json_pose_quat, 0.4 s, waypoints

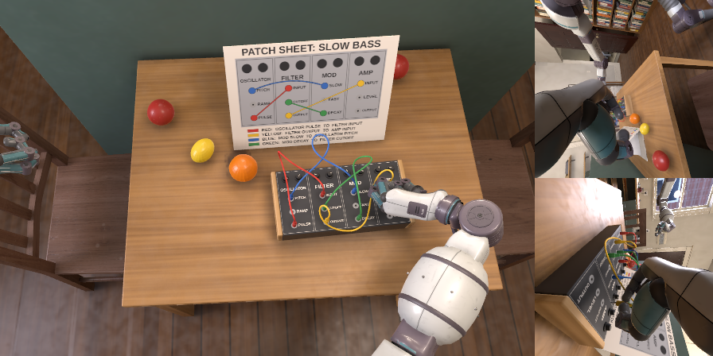R 761 -649 110, 73 27 -62, -27 96 9, 0, tips 26 44 133, 27 68 136, 9 56 77. L 647 152 250, 58 -50 -64, 65 76 0, 12, tips 24 -35 133, 26 -81 135, 9 -55 93. Base. Camera 332 -433 1154, 34 7 -94, 19 -98 0
{"right": {"position": [0.761, -0.649, 0.110], "rotation": [0.423, -0.105, 0.894, 0.102], "gripper": 0.000, "thumb": [0.026, 0.044, 0.133], "index": [0.027, 0.068, 0.136], "middle": [0.009, 0.056, 0.077]}, "left": {"position": [0.647, 0.152, 0.250], "rotation": [0.396, 0.313, 0.851, -0.146], "gripper": 0.012, "thumb": [0.024, -0.035, 0.133], "index": [0.026, -0.081, 0.135], "middle": [0.009, -0.055, 0.093]}, "base": [0.000, 0.000, 0.000]}

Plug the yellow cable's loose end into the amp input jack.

{"right": {"position": [0.762, -0.650, 0.103], "thumb": [0.028, 0.054, 0.129], "index": [0.029, 0.058, 0.130], "middle": [0.009, 0.056, 0.078]}}
